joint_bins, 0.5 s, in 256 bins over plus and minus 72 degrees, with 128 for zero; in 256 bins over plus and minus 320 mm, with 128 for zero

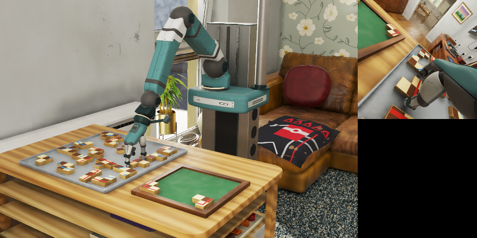R joints 0 44 108 -8 2, 638 15 24, 0 2 -100, 100 -3 0, 45, tips 15 6 125, 15 87 126, 6 44 74. Torso joints 561. Base. Camera 1786 1024 610, -79 -56 -27, -58 82 0

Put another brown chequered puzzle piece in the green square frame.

128 128 128 128 128 98 128 130 128 128 125 128 128 128 128 128 128 128 128
